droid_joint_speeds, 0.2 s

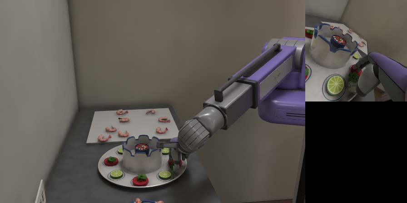R joints -61 76 135 -38 -105 133, 418 398 30, 14 -15 -98, 32 -93 19, 39, tips 15 20 122, 24 74 123, 6 75 123, -9 32 78, -19 32 70. Torso joints 703. Base. Camera 244 1231 532, 27 -91 -31, -96 -28 -1

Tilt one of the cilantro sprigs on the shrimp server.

[-0.01, -0.03, 0.013, -0.08, -0.06, -0.01, 0.65, 0.000, 0.024, 0.000, 0.000, -0.015, -0.002, 0.000, -0.023, 0.000, 0.000, 0.000, 0.000, 0.000, 0.000, 0.000, 0.000, 0.000, 0.000, 0.00]
